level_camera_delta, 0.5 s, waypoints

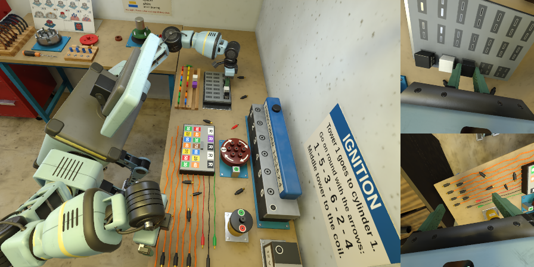R -81 643 138, 0 100 0, 17 0 99, 110. L 205 845 973, 2 100 1, 3 -1 100, 27. Base. Camera 912, 5 81 58, 100 -6 0

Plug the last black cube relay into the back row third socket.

R502500501500500500500 L499513501500500501473 B500500500
